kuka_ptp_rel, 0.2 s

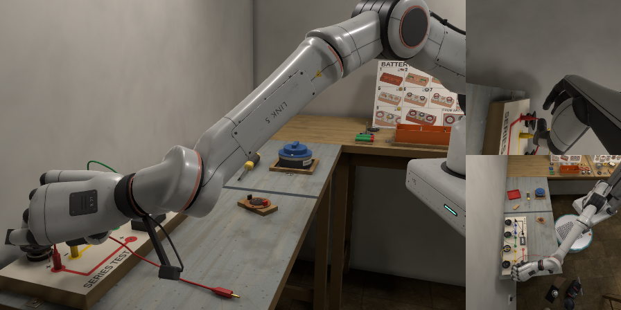R joints -27 62 62 95 -49 -104, 915 207 891, 46 -68 -58, 89 41 22, 11, tips 24 43 154, 25 90 157, 9 61 102, -14 57 89, -31 56 81. Torso joints 504. Base. Camera 640 865 1232, -4 -96 -29, -100 4 -2

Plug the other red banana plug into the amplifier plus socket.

PTP_REL {A1 -0.12, A2 -3.17, A3 6.68, A4 -11.07, A5 -1.15, A6 12.89}
GRIP(11.5)
SET_ring({ring_x 0.0, ring_y 0.4, ring_z 1.1})
